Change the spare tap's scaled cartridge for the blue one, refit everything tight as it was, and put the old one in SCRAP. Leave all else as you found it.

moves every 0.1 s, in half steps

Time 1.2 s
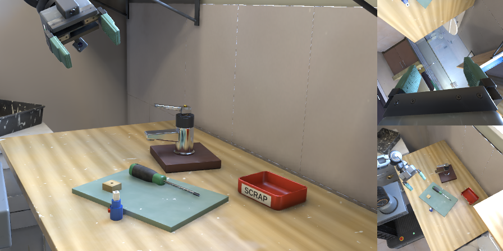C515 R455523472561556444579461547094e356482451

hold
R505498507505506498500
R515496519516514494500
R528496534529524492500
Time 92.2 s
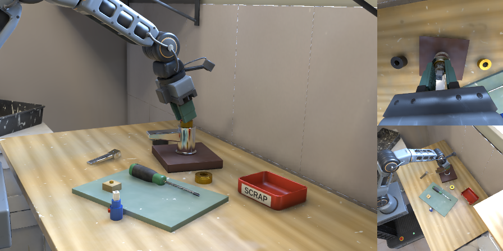C515 R500572543533592520553500415022e417491492

hold
hold
R504500502497500505500
R504498502491500514500
R504494502494498513500
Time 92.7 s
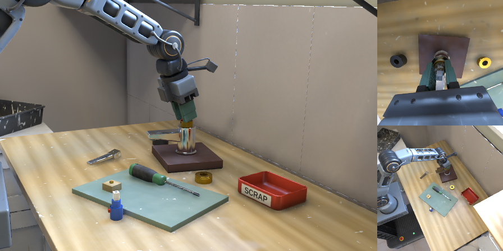C515 R500572543527595517553500415022e419493493

R504490502
R502484501500500500500
R502480501
R502474501
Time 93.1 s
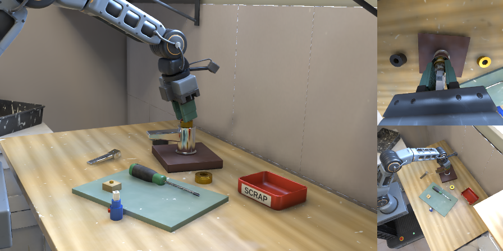C515 R500572543525595516553500415022e420494493

R502470501
R498498499501500498500
R496500498
hold
hold
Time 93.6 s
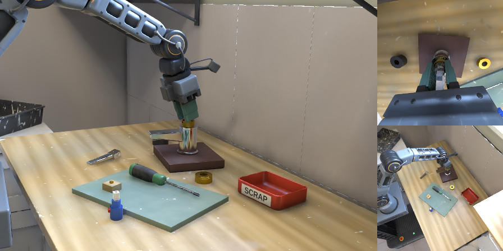C515 R501572543527595517553500415022e420494493

hold
hold
R498498499500500500500
hold
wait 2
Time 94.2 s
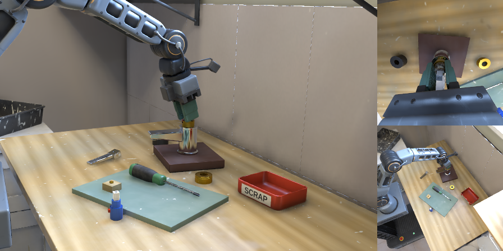C515 R501572543527595517553500415022e420494493

R500500500
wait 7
R500500500500500500510
R500500500500500500507
hold
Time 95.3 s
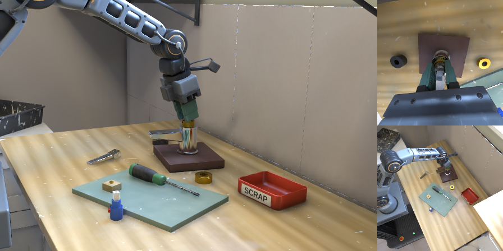C515 R501572543527595517553500415022e420494493

hold
hold
hold
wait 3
R498500499497500507500
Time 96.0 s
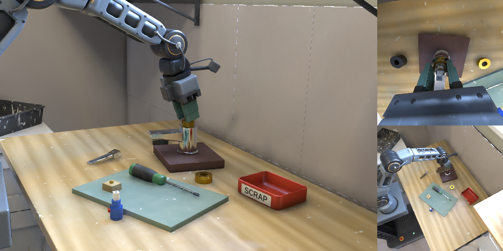C515 R501572543527595517553500415029e420494493

R495502497490500517500
R495502497485500522500
R496504500485500522500
R498504499484500523500
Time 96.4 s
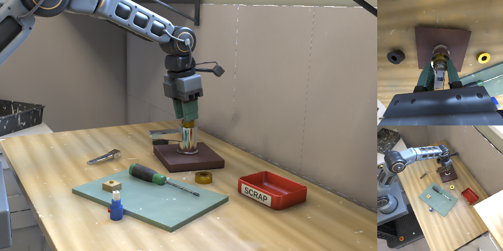C515 R500573543512599508553500415029e424498496

R500504500484500523500
R500502500490500517500
R500500500
hold
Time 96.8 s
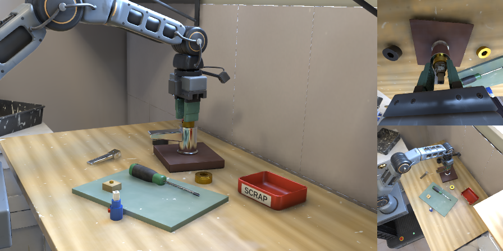C515 R500573543500600500553500415029e429505499

hold
R500500500500500500484
R504502502
R506504501
hold
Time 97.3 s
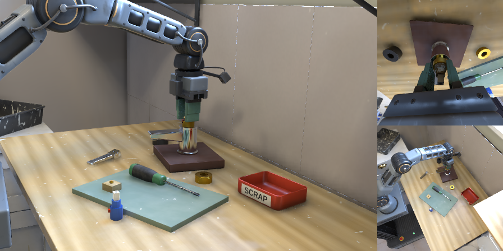C515 R500574543500600500553500415025e430505500

hold
hold
hold
hold
R500500500505500494500
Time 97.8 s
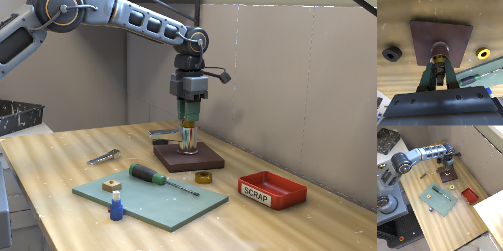C515 R500574543500600500553500415022e430505500

R502500501509500486500
R502498501512500479500
R502498501518500473500
R502498501518500471500
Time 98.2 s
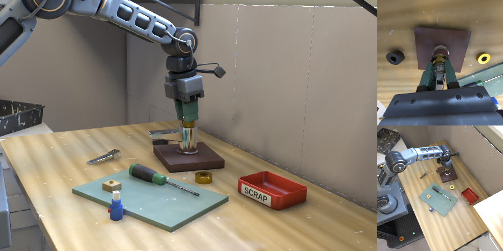C515 R500573543516598510553500415022e425499496

R504496502518500471500
R504496502519498469500
R504494502522498468500
R504494502520500472500
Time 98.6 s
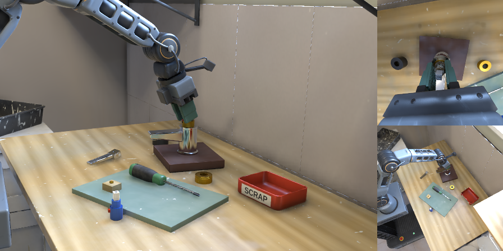C515 R500572543536590523553500415022e418492492

R504492502517500475500
R504494502510500483500
hold
hold
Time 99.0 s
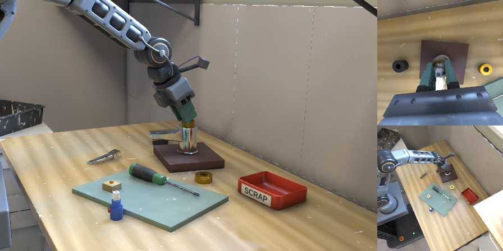C515 R500572543544586527553499415022e415489490

R502496501497498507500
R500494500490498517500
R500492500491490514500
R498490499497484505500
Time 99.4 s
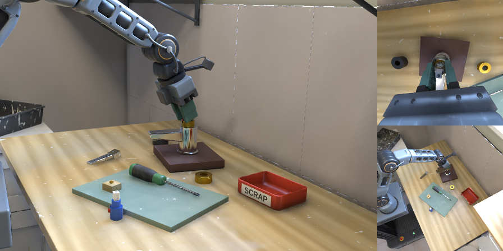C515 R500572543535591524557500418022e417491491

R498488499500490500500
R499488497500500500500
R498488499501514498500
R498486499501528498500
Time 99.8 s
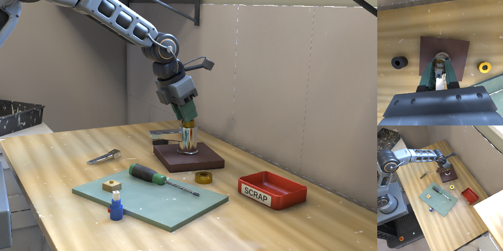C515 R500572543536591522553500415022e417491491

R498486499501534498500
R498486499503530499500
R496486498503510499500
R496486498500490500500
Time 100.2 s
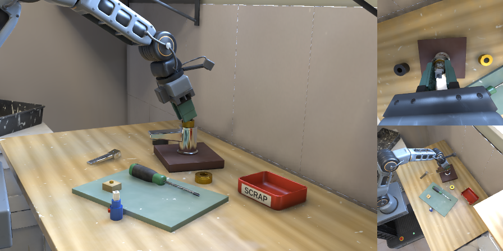C515 R500572543539591517540500408022e416491492

R496484498500474500500
R496484498501464498500
R498484499502462496500
R498484499501466498500
